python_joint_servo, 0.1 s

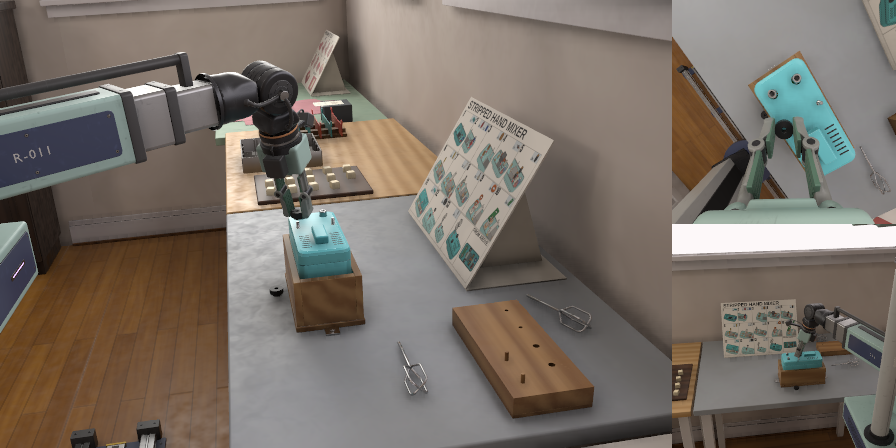R joints -27 94 42 42 10 -79 -34, 564 308 173, 14 26 -96, 87 -49 0, 22. Torso joints 686. Base. Camera 493 -791 562, 12 93 -36, 99 -14 -5
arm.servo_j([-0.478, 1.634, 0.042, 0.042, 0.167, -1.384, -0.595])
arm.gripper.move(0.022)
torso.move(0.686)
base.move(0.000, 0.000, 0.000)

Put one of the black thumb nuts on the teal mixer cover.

arm.servo_j([-0.478, 1.630, 0.041, 0.041, 0.166, -1.381, -0.594])
arm.gripper.move(0.013)
